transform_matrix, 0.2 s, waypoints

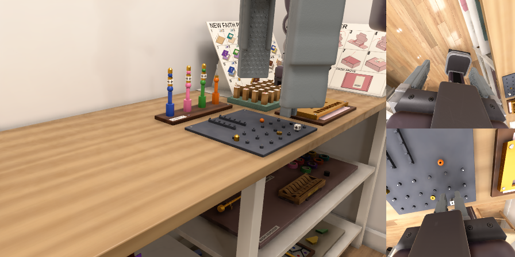R 185 -374 49, 0 0 -100, -82 -58 0, 20. L 470 198 254, 0 0 -100, 0 -100 0, 94. Base. Camera 576 457 303, -15 -93 -33, -99 15 3
right matrix: 0.578 -0.816 0.002 0.185 -0.816 -0.578 -0.003 -0.374 0.003 0.000 -1.000 0.049; gripper: 0.020
left matrix: 1.000 0.000 -0.002 0.470 0.000 -1.000 0.001 0.198 -0.002 -0.001 -1.000 0.254; gripper: 0.094
base: 0.000 0.000 0.000

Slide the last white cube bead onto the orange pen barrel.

right matrix: 0.633 -0.774 -0.004 0.171 -0.774 -0.633 0.005 -0.351 -0.006 0.000 -1.000 0.042
left matrix: 1.000 0.000 -0.001 0.470 0.000 -1.000 0.000 0.198 -0.001 0.000 -1.000 0.254
